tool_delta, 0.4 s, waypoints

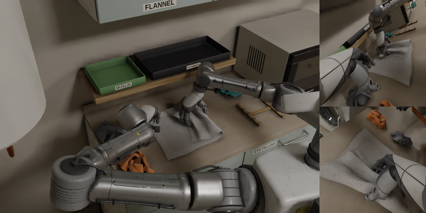R 163 956 1166, 29 95 14, -86 32 -39, 75, tips 11 4 134, 25 95 136, 7 96 135, -11 98 132. L -35 844 972, 8 97 24, -30 26 -92, 59, tips 12 -13 134, 25 -89 136, 7 -89 135, -12 -89 131. Base. Camera 996, 0 61 80, 100 1 0

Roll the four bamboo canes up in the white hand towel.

R500501504500500500469t501522499i499490500m500493500r500497500 L500500500500500500501t500500500i500500500m500500500r500500500 B500500500
